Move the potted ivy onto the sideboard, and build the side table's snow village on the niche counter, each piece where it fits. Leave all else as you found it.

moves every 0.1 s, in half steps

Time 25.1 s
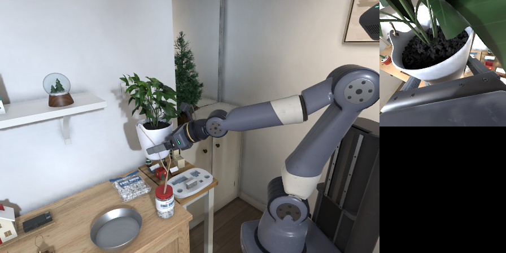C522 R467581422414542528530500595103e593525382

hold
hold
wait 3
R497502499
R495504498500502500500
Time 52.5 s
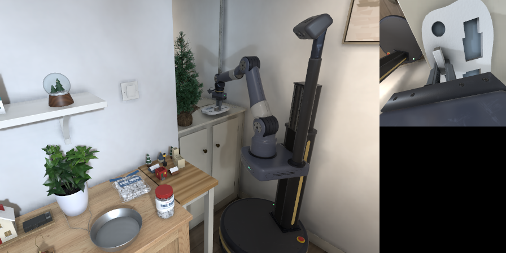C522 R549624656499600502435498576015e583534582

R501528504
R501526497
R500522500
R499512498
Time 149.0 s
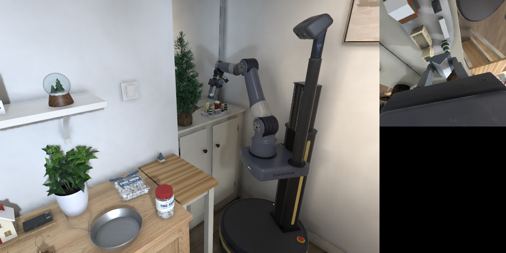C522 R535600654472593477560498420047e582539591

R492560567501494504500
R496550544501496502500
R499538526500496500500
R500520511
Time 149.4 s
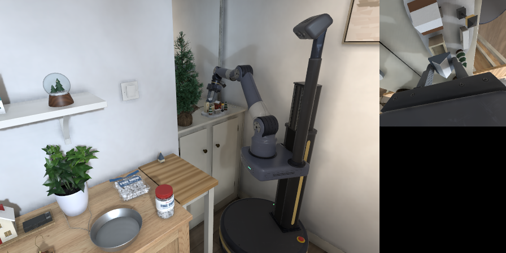C522 R534611667471593475565499424047e579549603

hold
hold
hold
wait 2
R499498496
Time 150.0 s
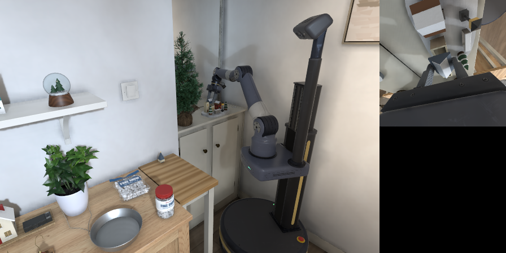C522 R534613668472593476565499424047e579549603

R500498494
hold
hold
hold
R500512500502500499500
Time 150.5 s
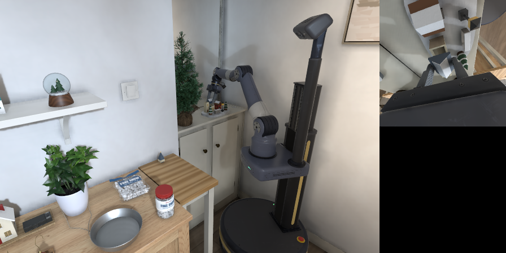C522 R534613668472593476565499424047e579549602

R498524501503502497500
R500526500
R499520498502500499500
R501516497
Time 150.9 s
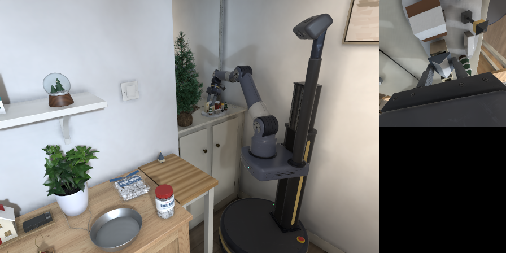C522 R533618668473594477564500423047e578549603

R499514498
hold
R502502499
hold
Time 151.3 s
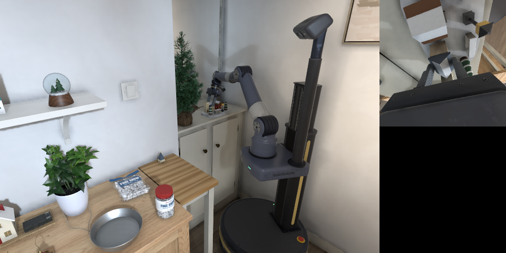C522 R533620668473594477564500423047e578549603

hold
R499502498502500499510
hold
hold
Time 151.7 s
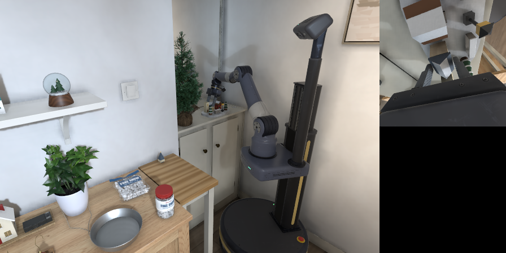C522 R533620668473594477564500423053e578549603

R501498497500500500500
R501484497
R502458499
R501440496500498500500
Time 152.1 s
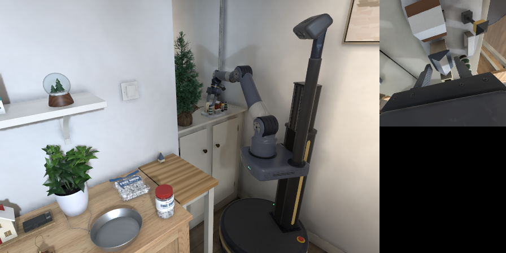C522 R533618668473594477564500423057e578549602

R500436487502496499500
R498434471504492499500
R498430448506486498500
R499428426506480500500
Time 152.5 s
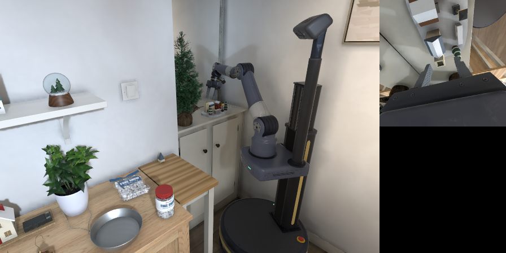C522 R533604664475594478568501426057e579543596

R502434415508478499500
R506442409508476497500
R510450403508476497500
R515456399508474499500
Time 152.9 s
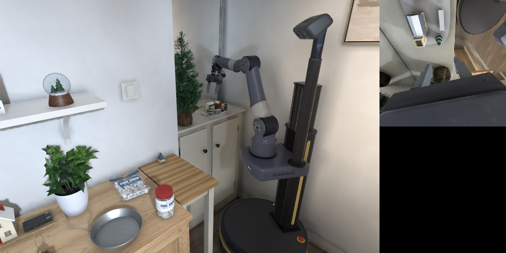C522 R534590643480596480580504441057e584532578

R521462397508474499500
R525472398508474497500
R529480396508472497500
R527488397508472497500
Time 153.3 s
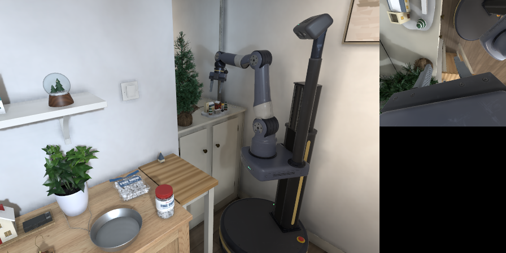C522 R539583621485597483591507458057e592524558

R526498393509470495500
R520508395509470495500
R514518395511470494500
R504528403513470493500
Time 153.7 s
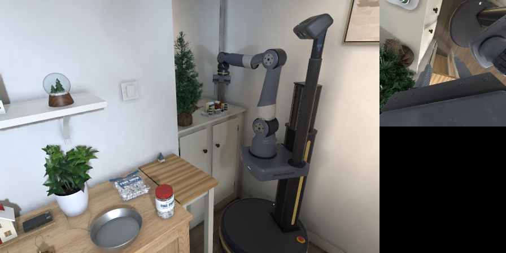C522 R544585597491599488598506480057e604522540

R491536408513468493500
R473540412514468493486
R454542419515470495500
R439542424516474497500
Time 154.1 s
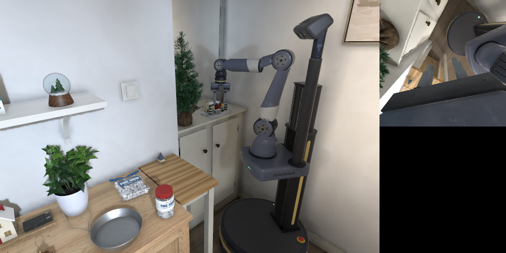C522 R538593578498600499600502505043e612523537

R429538430515480499500
R423534432511482502500
R419530433510482505500
R415530434510482505500
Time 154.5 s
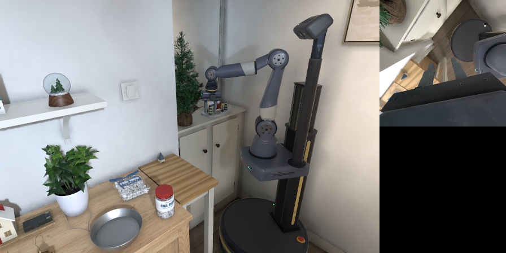C522 R522601563497600509598501520043e605522542

R416528436510482505500
R412528438511482507500
R411530440509482507500
R408532443509480507500
